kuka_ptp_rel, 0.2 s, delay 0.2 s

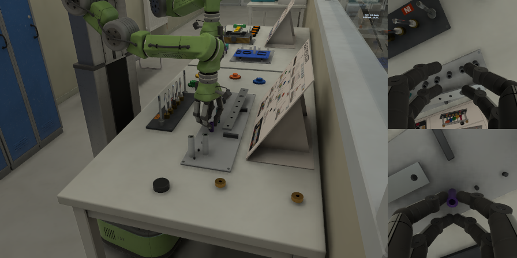R joints -4 -23 62 54 143 113 -106, 453 -170 38, 0 0 -100, -28 -96 0, 9, tips 18 -12 147, 18 13 146, -18 7 146, -18 -5 146. L joints -23 -50 84 77 123 144 40, 351 84 171, 0 0 -100, 28 96 0, 29, tips 18 22 146, 18 -23 147, -18 -22 146, -18 22 146. Torso joints 841. Base. Camera 848 -1028 544, -41 77 -49, 89 45 -3

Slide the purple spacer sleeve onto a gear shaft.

R: PTP_REL {A1 -0.08, A2 -0.93, A3 1.34, A4 0.58, A5 -0.75, A6 1.42, A7 -0.67}
R: GRIP(0.0)
R: SET_thumb({thumb_x 0.0, thumb_y -0.1, thumb_z -0.9})
R: SET_ring({ring_x 0.0, ring_y 0.0, ring_z -0.9})
L: GRIP(29.3)
